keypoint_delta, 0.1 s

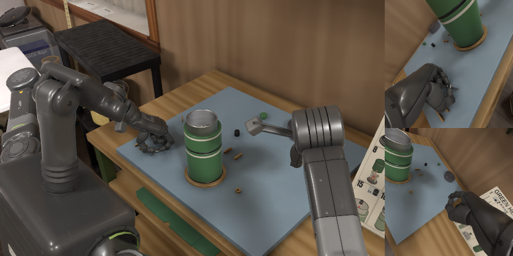R 189 561 587, -1 100 0, 34 1 94, 0, tips 33 78 95, 29 110 122, 5 40 64, -10 38 59, -22 37 54. L -148 732 895, 0 100 0, -98 0 -20, 3, tips 18 -34 106, 19 -60 108, 6 -44 67, -10 -40 60, -21 -39 54. Base. Camera 745, -4 59 81, 100 6 0

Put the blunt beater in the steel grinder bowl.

R500500500t500500500i500500500m500500500r500499500l500500500 L500497499504500502495500500t500496498i501506498m500500497r500499497l500500498 B500500500
